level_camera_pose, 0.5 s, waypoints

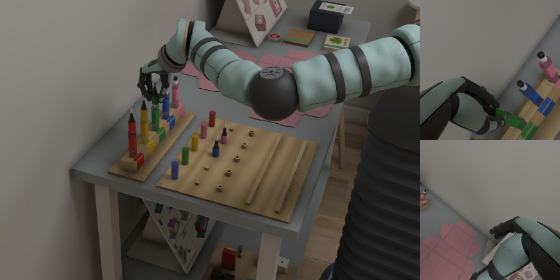R 302 341 1406, 0 100 0, -87 0 50, 81, tips 13 -10 103, 18 89 104, 3 90 105. L -98 641 1129, -1 100 1, 87 1 -50, 12, tips 13 -26 105, 20 -51 106, 5 -50 106. Base. Camera 765, 3 56 83, 100 -5 0
R576585601500600500413500550081t500500500i500500500m500500500 L476660532499600501587501450012t500500500i500500500m500500500 B500500500

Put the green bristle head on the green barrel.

R575585602 L476661532499600501587501450023t500504500i500494500m500495500
